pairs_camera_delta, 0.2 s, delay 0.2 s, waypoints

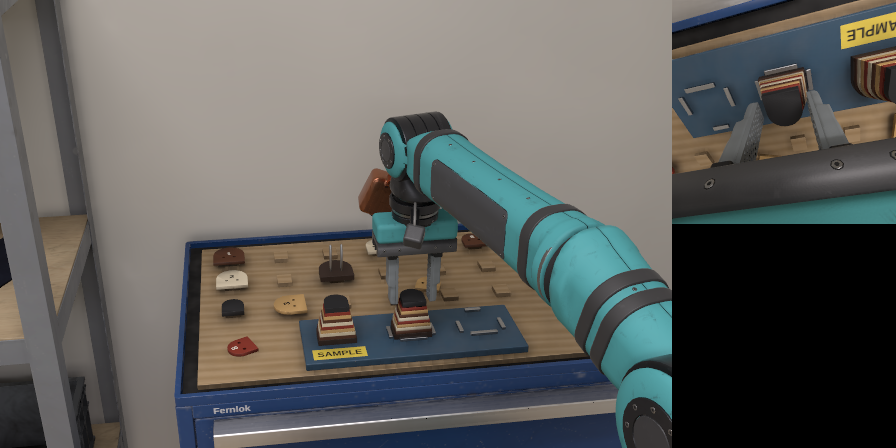R 109 98 1200, 1 90 44, -99 7 -11, 45. Base. Camera 705, -1 -90 -44

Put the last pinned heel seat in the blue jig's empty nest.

position x=-16 y=-27 z=+15 rotation rx=+0.1 ry=-0.2 rz=+0.2 grip=+23 | base forward=+0 left=+1 turn_left=+0.0
